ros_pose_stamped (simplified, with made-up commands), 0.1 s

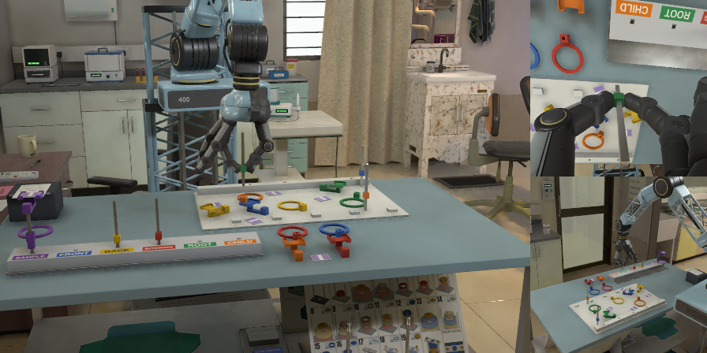R 772 -11 177, -1 -6 -100, -6 -100 6, 7, tips 0 -17 175, 30 105 172, 0 14 177, -30 95 175. Base. Camera 2092 -330 524, -93 26 -27, 27 96 -1
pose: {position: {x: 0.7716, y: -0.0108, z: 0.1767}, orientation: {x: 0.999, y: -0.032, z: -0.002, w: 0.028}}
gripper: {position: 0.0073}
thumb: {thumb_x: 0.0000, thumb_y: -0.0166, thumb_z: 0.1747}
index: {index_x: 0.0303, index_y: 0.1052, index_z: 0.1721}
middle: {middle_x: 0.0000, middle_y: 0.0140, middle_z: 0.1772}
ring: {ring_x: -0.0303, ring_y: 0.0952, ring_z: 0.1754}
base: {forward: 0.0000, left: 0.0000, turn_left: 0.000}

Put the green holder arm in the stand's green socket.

pose: {position: {x: 0.8092, y: -0.0619, z: 0.1708}, orientation: {x: 0.998, y: -0.046, z: 0.002, w: 0.031}}
gripper: {position: 0.0000}
thumb: {thumb_x: 0.0000, thumb_y: 0.0037, thumb_z: 0.1653}
index: {index_x: 0.0303, index_y: 0.1085, index_z: 0.1699}
middle: {middle_x: 0.0000, middle_y: -0.0171, middle_z: 0.1611}
ring: {ring_x: -0.0303, ring_y: 0.0953, ring_z: 0.1753}
